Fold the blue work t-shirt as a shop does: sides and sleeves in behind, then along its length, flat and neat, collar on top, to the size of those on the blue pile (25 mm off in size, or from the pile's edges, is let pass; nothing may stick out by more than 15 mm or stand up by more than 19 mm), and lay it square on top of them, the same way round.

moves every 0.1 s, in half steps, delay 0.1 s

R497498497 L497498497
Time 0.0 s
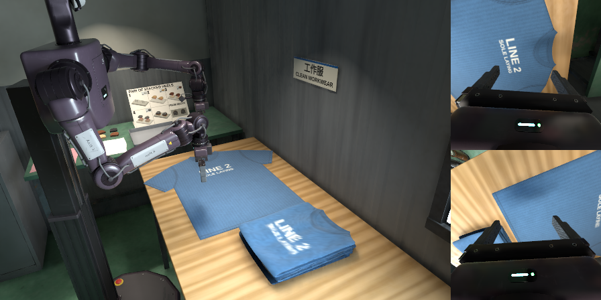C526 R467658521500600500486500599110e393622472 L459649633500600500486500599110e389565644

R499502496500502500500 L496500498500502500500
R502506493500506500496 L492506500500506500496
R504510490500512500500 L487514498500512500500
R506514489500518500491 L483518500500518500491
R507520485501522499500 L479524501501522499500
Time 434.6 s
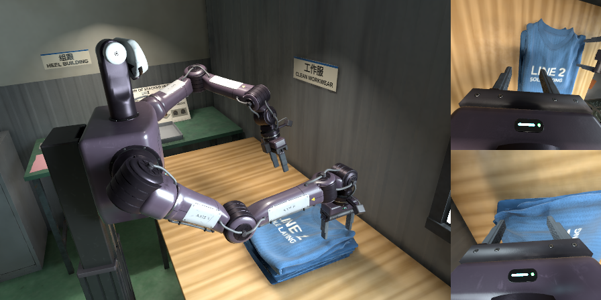C526 R581684455500600500408500462088e497638421 L544652513526596489537479409058e465571562

hold
hold
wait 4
R496498496
hold
hold
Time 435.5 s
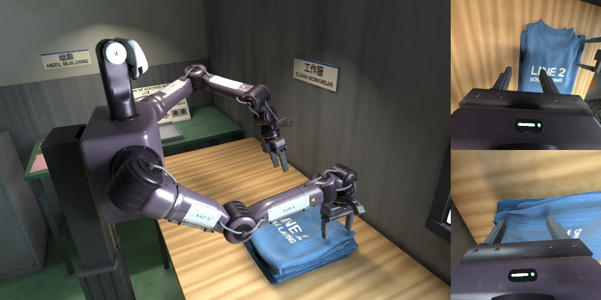C526 R581684455500600500408500462085e496638421 L544652513526596489537479409058e465571562

hold
R497502497
R497504497
R497508497
R497510500
R496514498
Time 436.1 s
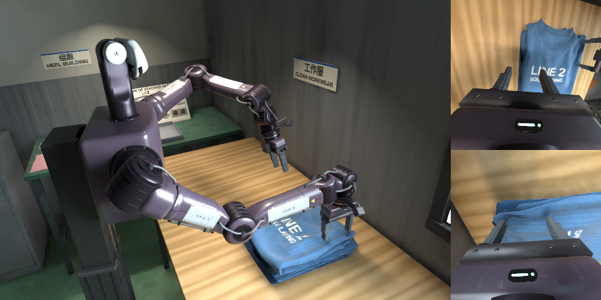C526 R581685455500600500408500462085e496638420 L544652513526596489537479409058e465571562

R497516497
R497514497
R499512499
R499510499
R499508499
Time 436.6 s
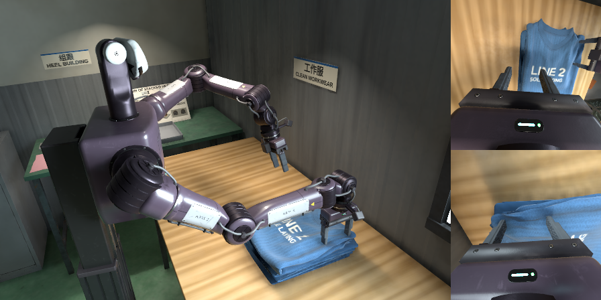C526 R581690455500600500408500462085e496638420 L544652513526596489537479409058e465571562

hold
R497500497500502500500
R497500497500504500500
R499500496
R499498493501504499500
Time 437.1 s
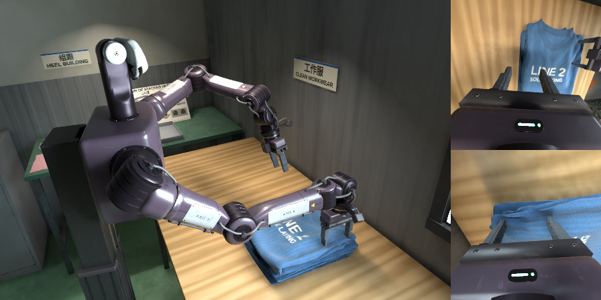C526 R581691455500600500407500464085e497638420 L544652513526596489537479409058e465571562

R499498493
R500500492500504500500
R500498492
R499498490500502500500
R499500490501502501500
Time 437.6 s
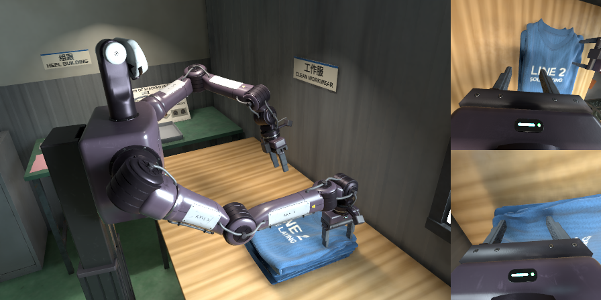C526 R582691453500600500406500466085e497639420 L544652513526596489537479409058e465571562

R502498490500504500500
R500498492
R499498493
hold
hold
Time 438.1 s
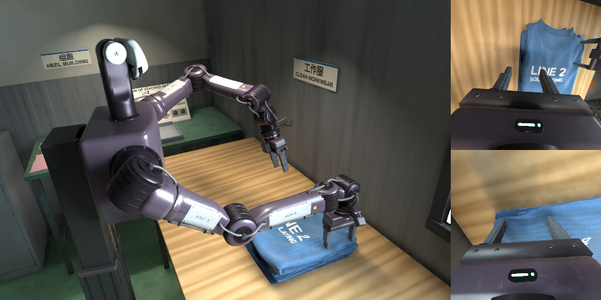C526 R582691451500600500405500468085e497638419 L544652513526596489537479409058e465571562

hold
R497498497500502500500
hold
R499500496500504500500
R499500496500506500500
R499498496
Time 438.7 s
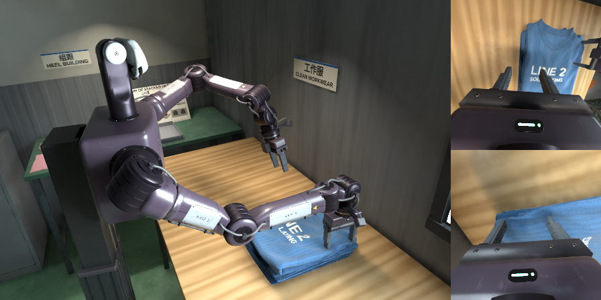C526 R583691451500600500404500471085e497638419 L544652513526596489537479409058e465571562

R499498496500504500500
R499500496500506500500
R499500496501506499500
R499498496501504499500
R499500496500504500500
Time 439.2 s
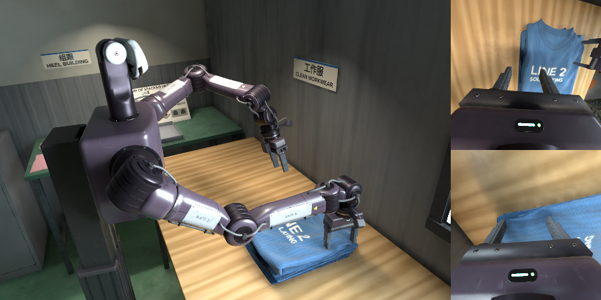C526 R583691450500600500403500476085e497638419 L544652513526596489537479409058e465571562

hold
R497498497500502500500
hold
hold
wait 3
Re505488511
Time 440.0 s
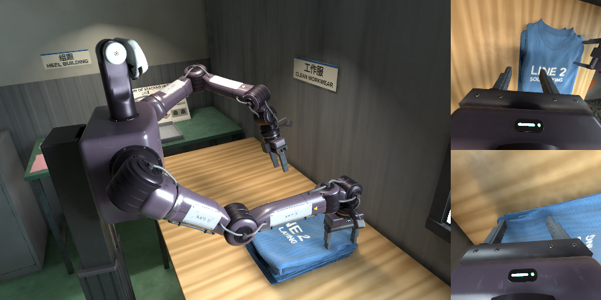C526 R583691450500600500403500477085e497638419 L544652513526596489537479409058e465571562

R499498499
R497494500
R497492497
R497490497
R497486497
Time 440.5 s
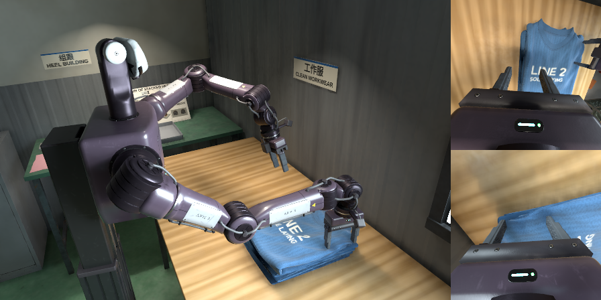C526 R583691450500600500403500477085e497638420 L544652513526596489537479409058e465571562

R496480498
R496478498
R497476497
R499472499
R499470499
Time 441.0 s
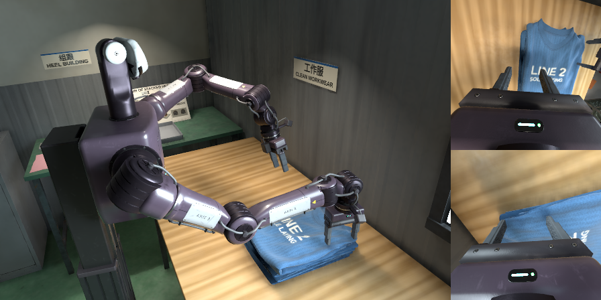C526 R583685450500600500403500477085e498637419 L544652513526596489537479409058e465571562

R497466497503500497500
R496464496506498492500
R493462493507496490500
R490458490509494489500
R489456488510494487500
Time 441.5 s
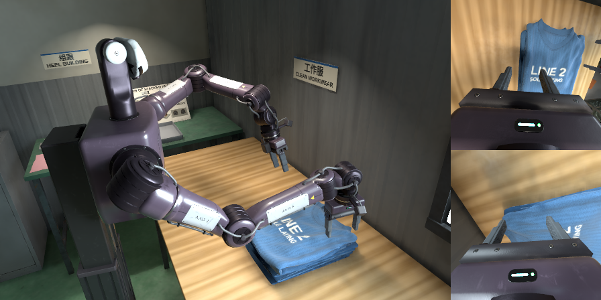C526 R583675449506600505403507476085e494641418 L544652513526596489537479409058e465571562

R485458487507496487500
R483460485507496487500
R483462485509496489500
R481466485509496489500
R479470484507496487500
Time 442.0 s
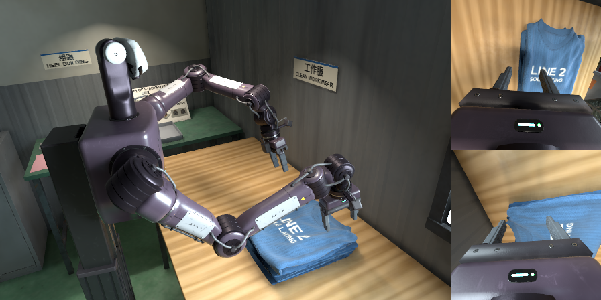C526 R579664446518597513406521473085e488648416 L544652513526596489537479409058e465571562

R475472482509496486500
R472472482510498487500
R468472481509498489500
R465474478507498487500
R465478478507498487500e470518495
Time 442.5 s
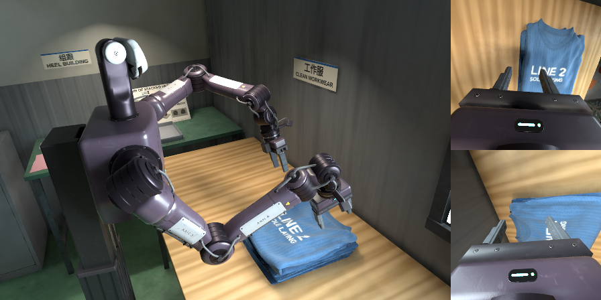C526 R572657441530593522410535472085e478654417 L544652513526596489537479409058e465571562

R465480481507496490500
R468484481506498492500
R473488484504498493500
R476492487504498493500
R482494490
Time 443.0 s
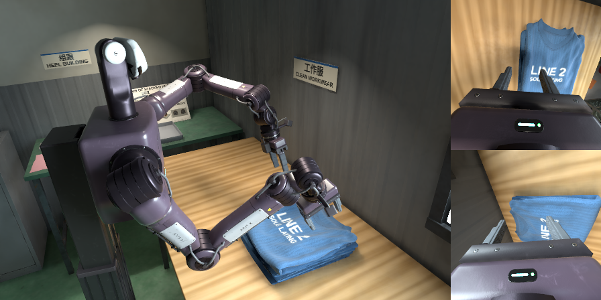C526 R563652436537588528415545472085e470658417 L544652513526596489537479409058e465571562

R487496493501500499500e496504496
R494498497501500499500e503502494
Re504500499
R499498499
hold
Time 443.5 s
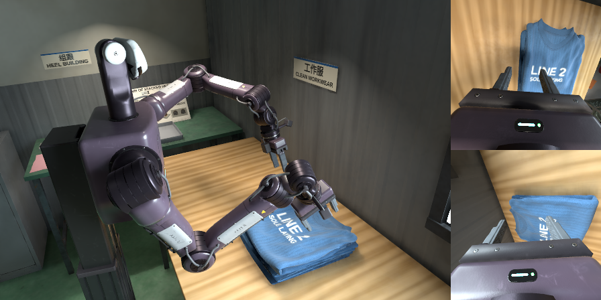C526 R561652435539587529416547473085e469659417 L544652513526596489537479409058e465571562

L493498498
L489498500500498497500
L479496501499498496500
L472496502499498496500
L465496503499498493500
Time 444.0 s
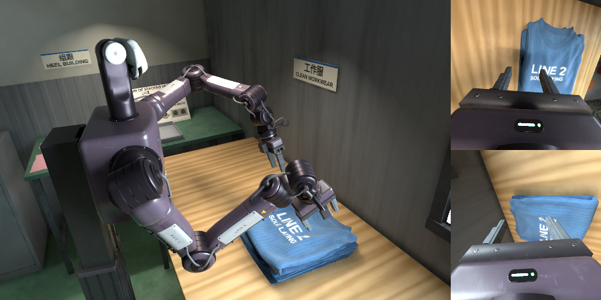C526 R561652435539587529416547473085e469659417 L540652514529595489538478410058e461571565

L462496503499500493500
L459494503499500493500e467496520
L459494503499498493500e467500520
L459496501499498493500
L458498502500498494500
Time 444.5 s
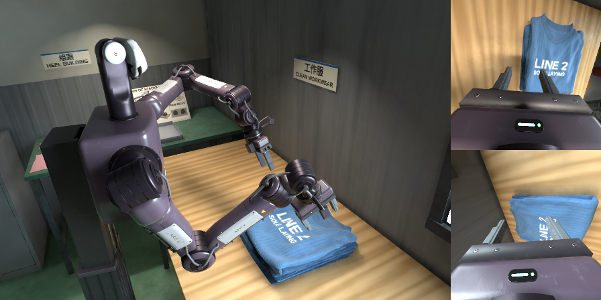C526 R561652435539587529416547473085e468659417 L529651515536593488537474411058e451573572

L459494503500498494500
L459494503499498493500
L458496502499498493500
L459496501499498493500
L462496501499500493500
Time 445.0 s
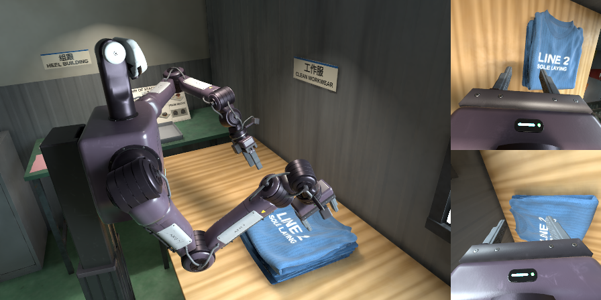C526 R561652436539587529416547473085e468659417 L518650516542590488537471412058e439576578

L465496503500500494500
L470496504500498494500
L477496500
L486496497
L494498497500500500500
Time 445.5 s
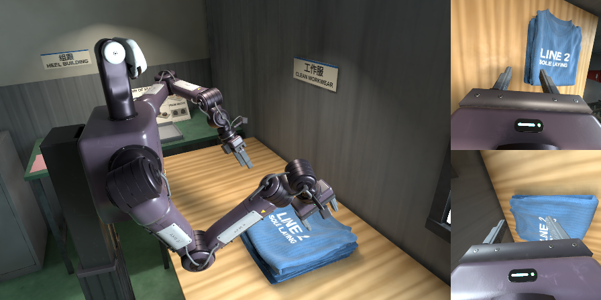C526 R561652436539587529416547473085e469659417 L511649517546588488536469412058e432578581

hold
hold
hold
L499500496499496501500
L500500492499492501505
L503500489498488504500
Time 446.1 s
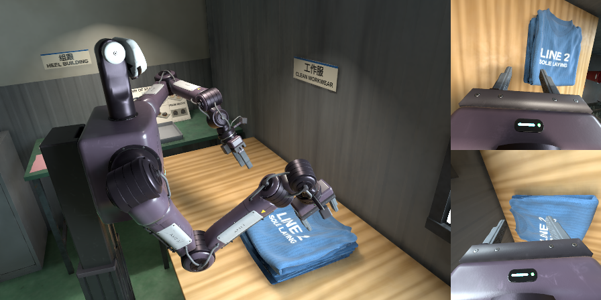C526 R561652436539587529416547473085e469659417 L511649516546588488539468414058e433578580

L503502486498484507504e537480487
L506504483496478507500e543476481
L506504480496474507500e549478478
L506506478496470510500e557484476
L506510478496468510504e559488472
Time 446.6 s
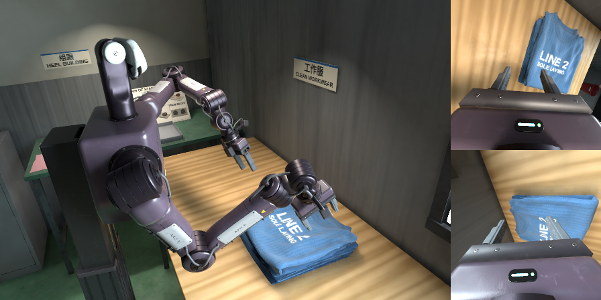C526 R561652436539587529416547473085e469659417 L513651512541591495560469426062e445573575

L508512476494468511500
L508512479494466511507
L508514479494466511500
L506516478494466511500
L505518479496466510500
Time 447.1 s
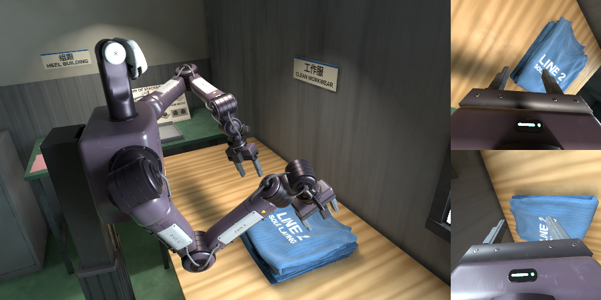C526 R561652435539587529416547473085e469659417 L516655507531595501583473451069e459571567

L505520479494468511505e540500470
L503520480494468511500e536486465
L505520482496466510500e533486465
L505520482494466511500e532502470
L505522482494466511504e529504472
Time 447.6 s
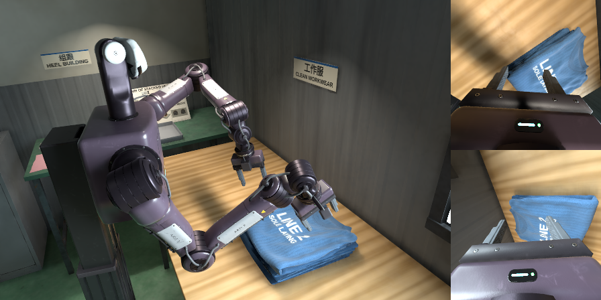C526 R561652435539587529416547473085e468659417 L518661501519598504597482482074e469570558

L505522482494466511500e529506470
L505524482494468511503e526514475
L503524483494468508500
L503524483494466508500
L503524483494466511500
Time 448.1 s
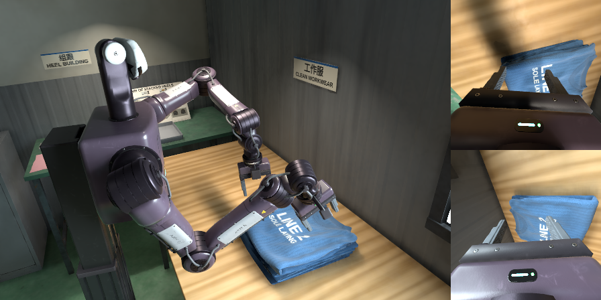C526 R561652435539587529416547473085e469659417 L519668497508600503598491516081e475574552

L503526483494468511504e520516478
L503526483494474508500e517510478
L503526486496480507500
L503526489497488503500
L503528489
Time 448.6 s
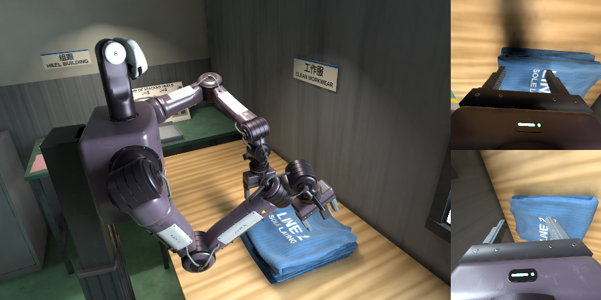C526 R562652435539587529416547473085e469659417 L521676493500600500593500538085e480578547

L503524492
L502520493
L500516494
L500510497
L499504499
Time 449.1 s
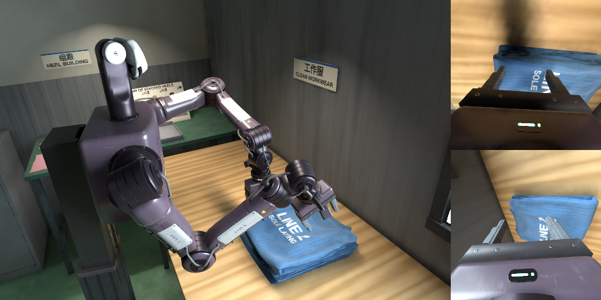C526 R561652435539587529416547473085e469659417 L522682491500600500593500538085e481582545

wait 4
L499498501
hold
L499500501
hold
hold
hold
L497500500
L497502500
